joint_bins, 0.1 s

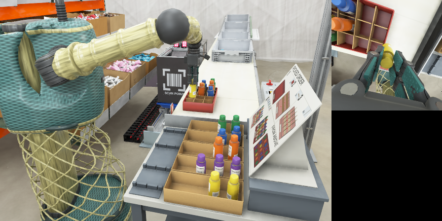R joints 110 19 73 103 -72 -77 95, 667 100 195, -1 0 -100, -27 -96 0, 24. Torso joints 569. Base. Camera 522 -1269 631, -1 91 -41, 100 0 -2

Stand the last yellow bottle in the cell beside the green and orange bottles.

126 119 129 120 129 128 129 1 128 128 128 128
